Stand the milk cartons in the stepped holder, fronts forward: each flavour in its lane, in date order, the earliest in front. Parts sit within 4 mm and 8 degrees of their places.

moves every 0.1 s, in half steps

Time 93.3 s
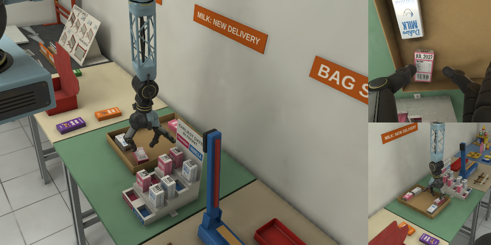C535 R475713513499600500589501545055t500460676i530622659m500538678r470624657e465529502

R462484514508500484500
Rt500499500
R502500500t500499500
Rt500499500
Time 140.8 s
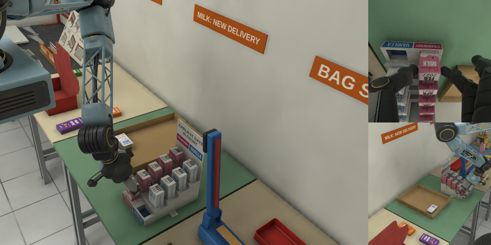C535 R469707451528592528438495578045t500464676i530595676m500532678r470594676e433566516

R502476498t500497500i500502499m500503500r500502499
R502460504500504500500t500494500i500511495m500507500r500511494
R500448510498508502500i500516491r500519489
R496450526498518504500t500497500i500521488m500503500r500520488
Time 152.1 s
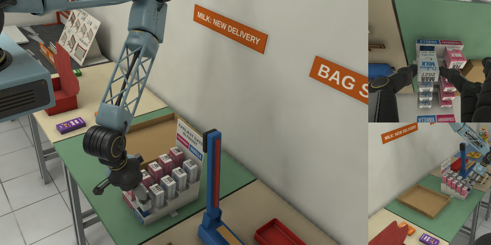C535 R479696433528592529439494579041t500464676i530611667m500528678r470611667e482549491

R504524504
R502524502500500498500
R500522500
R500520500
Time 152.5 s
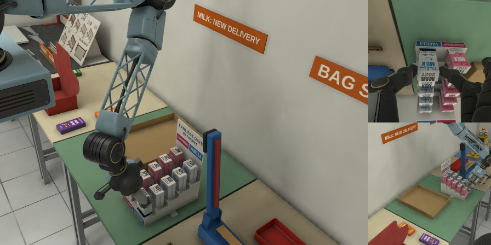C535 R479701434529591529439495579041t500464676i530611667m500528678r470611667e481555492

R496514498
R494508496
R500508500494500508500
R510514508490500514500
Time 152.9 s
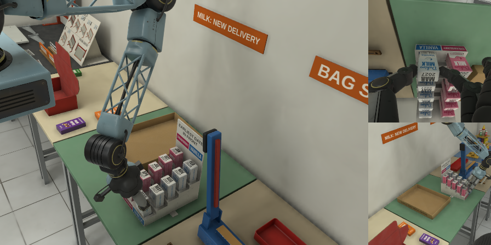C535 R479704434526593527439494579041t500464676i530611667m500528678r470611667e481556492

R518516512486500518500
R518516512486500518500
R512508508490500512500
hold
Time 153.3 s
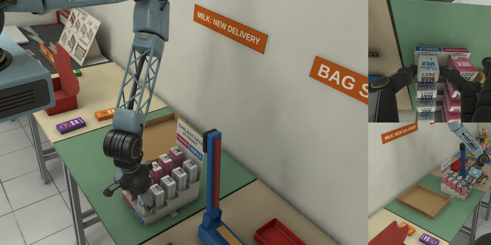C535 R481707435516597519440494580041t500464676i530611667m500528678r470611667e482548491

hold
hold
Rt500504499i500503498m500493498r500503498
R502498500t500499500i500501500m500499500r500499500
R502498498i500499500m500501500r500499500
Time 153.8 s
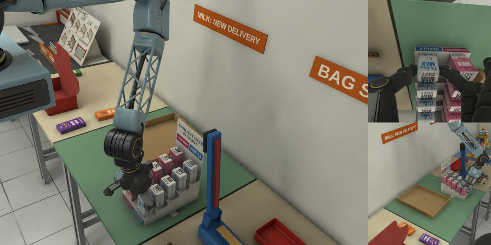C535 R482707435516597519440494580043t500463676i530613666m500529678r470613666e482547491

R504496494i500498501r500499501
R504488494t500499500m500501500
R504476496
R502456500t500495500i500501499m500505500r500501500
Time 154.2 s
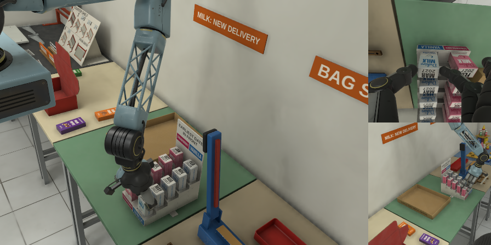C535 R482703434516597519440494580046t500461676i530611667m500531678r470612667e483545491

R502434508i500507495m500509500r500506495
R502418520498500500500t500497500i500510493m500507500r500509493
R502410530496500502500t500499500i500510493r500508493
R502406536494502502500t500501500r500510491
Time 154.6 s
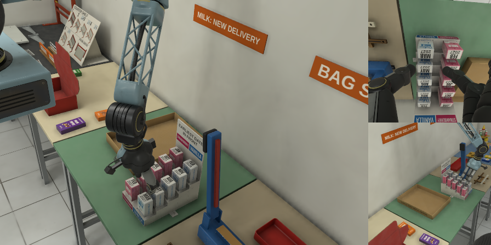C535 R483685439516597517440496580057t500458676i530621660m500538678r470618663e479526492

R502406536494502500500t500502500i500504497r500508493
R502408534494502500500i500503498r500503497
R502414534494500500500t500501500i500502498r500503497
R502422532496500500500r500505496
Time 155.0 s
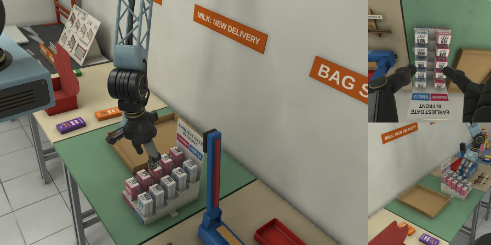C535 R483666446516598513440499580056t500459676i530624658m500538678r470619662e468498490

R502432526r500503497
R502458516498500500500r500503497
Rr500505496
Rr500505496
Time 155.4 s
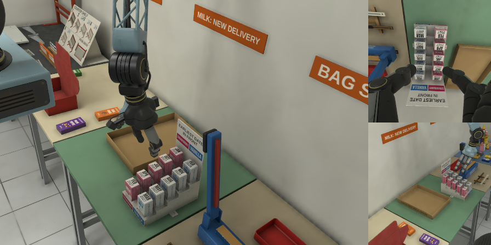C535 R483659449516598512440500580056t500459676i530624657m500538678r470619662e462485486

hold
Rr500503497
hold
hold
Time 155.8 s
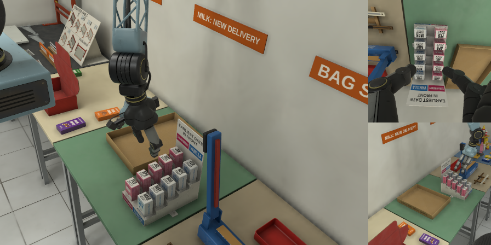C535 R483659449516598512440500580056t500459676i530624657m500538678r470624658e462485486

hold
hold
hold
hold
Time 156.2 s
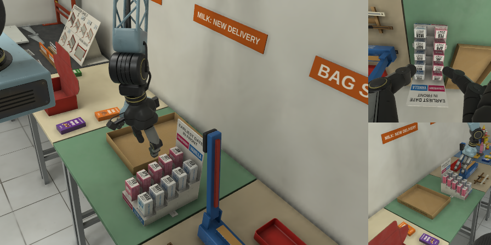C535 R483659449516598512440500580056t500459676i530624657m500538678r470624657e462485486

hold
hold
hold
hold
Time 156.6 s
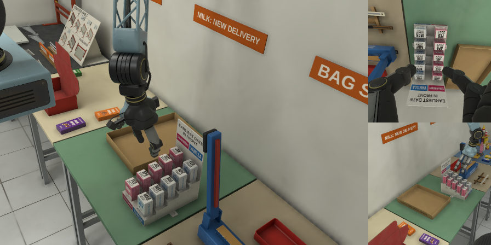C535 R483659449516598512440500580056t500459676i530624657m500538678r470624657e462485486

done
